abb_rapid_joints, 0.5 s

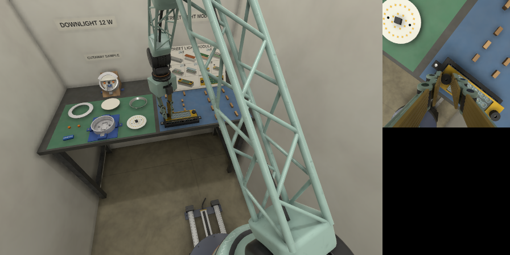R joints -13 45 102 0 33 163, 791 178 79, 0 0 -100, 50 -86 0, 24. Torso joints 147. Camera 57 193 755, 65 -14 -74, -21 -98 0
MoveAbsJ [-13.2,44.6,102.2,-0.2,33.5,163.2], vmax, fine, tool0;
g_MoveTo 24.2;
Set_torso [147.2];

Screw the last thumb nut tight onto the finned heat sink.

MoveAbsJ [-13.2,44.6,102.1,-0.3,33.5,161.1], vmax, fine, tool0;
g_MoveTo 34.5;
